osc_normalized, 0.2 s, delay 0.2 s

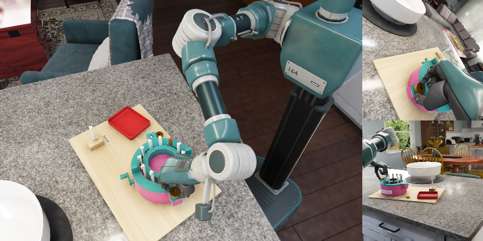R 608 30 106, -1 -6 -100, 51 -86 5, 12, tips 15 28 124, 15 66 125, 6 43 73, -10 40 65, -21 39 59. Base. Camera 785 282 721, -41 -52 -75, -78 62 -1

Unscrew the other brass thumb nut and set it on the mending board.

[0.001, -0.008, -0.001, 0.010, 0.035, 0.609, 1.00, 0.000, 0.000, 0.000, 0.000, 0.000, 0.000, 0.001, 0.001, -0.017, 0.000, 0.000, -0.012, 0.004, 0.006, -0.015, 0.000, 0.000, 0.000]
